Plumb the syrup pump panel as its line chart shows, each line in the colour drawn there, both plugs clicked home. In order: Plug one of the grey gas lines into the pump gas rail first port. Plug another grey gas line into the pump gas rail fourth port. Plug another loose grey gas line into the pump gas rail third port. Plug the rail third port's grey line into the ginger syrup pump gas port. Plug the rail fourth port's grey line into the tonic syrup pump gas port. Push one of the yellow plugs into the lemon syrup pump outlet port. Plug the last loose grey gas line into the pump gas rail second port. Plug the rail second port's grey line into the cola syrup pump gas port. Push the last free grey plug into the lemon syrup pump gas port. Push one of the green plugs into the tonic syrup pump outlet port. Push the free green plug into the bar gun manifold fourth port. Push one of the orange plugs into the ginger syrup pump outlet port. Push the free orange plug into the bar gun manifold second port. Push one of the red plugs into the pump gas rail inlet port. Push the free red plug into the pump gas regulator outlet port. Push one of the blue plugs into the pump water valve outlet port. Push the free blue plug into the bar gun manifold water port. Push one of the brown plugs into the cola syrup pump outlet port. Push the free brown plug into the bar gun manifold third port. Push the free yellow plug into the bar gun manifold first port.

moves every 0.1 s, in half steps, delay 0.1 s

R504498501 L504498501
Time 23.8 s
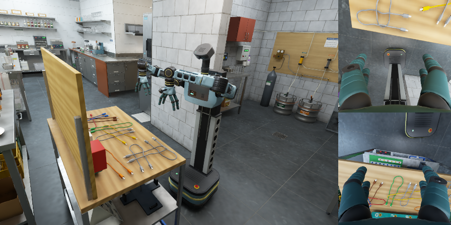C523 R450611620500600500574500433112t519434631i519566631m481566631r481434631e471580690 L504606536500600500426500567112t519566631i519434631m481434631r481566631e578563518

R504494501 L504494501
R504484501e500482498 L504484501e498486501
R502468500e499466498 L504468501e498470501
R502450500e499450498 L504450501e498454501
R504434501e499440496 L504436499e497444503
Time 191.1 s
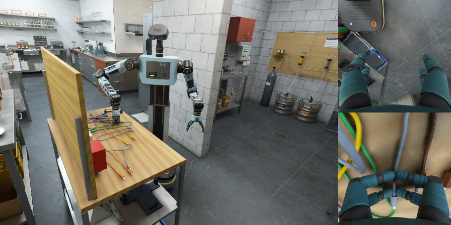C523 R400673588499600500469500595000t519494609i519508609m481508608r481491609e359587644 L563675586500600500600500495112t519566631i519434631m481434631r481566631e559619662

R501502502t500514486
Rt500513488i500481482m500481482r500519482
Rt500512490i500483485m500483485r500517485
Ri500483484
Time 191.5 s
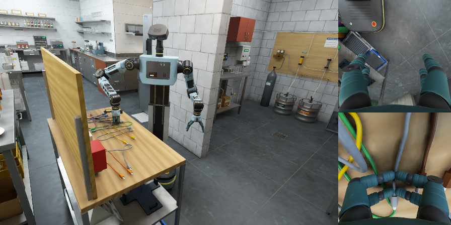C523 R400673588499600500469500595000t519494609i519507609m481507608r481491608e359587644 L563675586500600500600500495112t519566631i519434631m481434631r481566631e559619662

Rt500512489m500482484r500518484
Ri500482483m500482483r500518483
Rt500513488i500482482r500519482
Ri500481482m500481482
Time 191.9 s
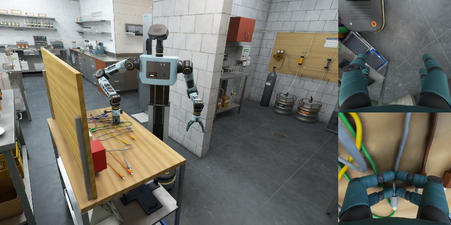C523 R400673588499600500469500595000t519494609i519507609m481507608r481491609e359587644 L563675586500600500600500495112t519566631i519434631m481434631r481566631e559619662

Rt500513487i500481481
R503492505t500514487m500480481r500520481
R508476510500500500500i500480480m500480480r500520480
R512452509500514498500t500514486i500480479
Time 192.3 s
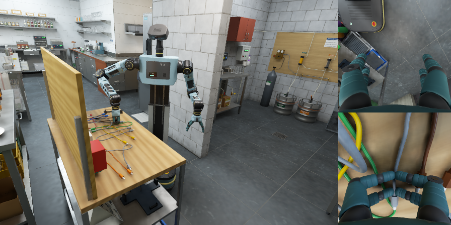C523 R400673588499600500469500595000t519494609i519507609m481507608r481491609e359587644 L563675586500600500600500495112t519566631i519434631m481434631r481566631e559619662

R516430502500542498500t500513488i500482482m500481482r500519482
R516418492500570498500t500511489i500484485m500483485r500517485
R516420485500586498500t500510491i500486488m500486488r500514488
R513426479500592498500t500508493i500488491m500488491r500512491e501502496
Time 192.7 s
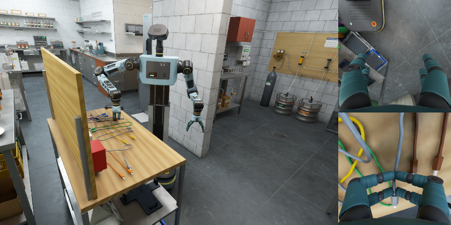C523 R402663588500600500487500599000t519494609i519507609m481507609r481491609e357581644 L563675586500600500600500495112t519566631i519434631m481434631r481566631e559619662

R510432476500592500500t500506496i500491494m500491494r500509494
R506438468502594500500t500505496i500493495m500493495r500508495
R501444461502594500500i500492494m500492494r500508494
R493454451500594500500t500506495m500491493r500509493
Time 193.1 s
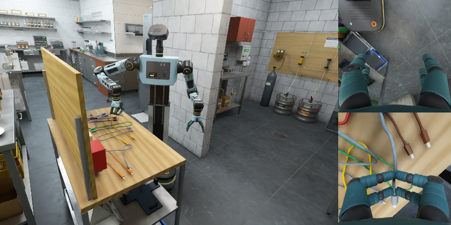C523 R404653585500600499532501595000t519493609i519507609m481508609r481491609e357582643 L563675586500600500600500495112t519566631i519434631m481434631r481566631e559620662

R484464439500592500500i500491493r500510493
R476472430500592500500
R471474425500592500500t500504497i500494496m500494496r500506496
R471478423500592500500t500503498i500496497m500495497r500505497
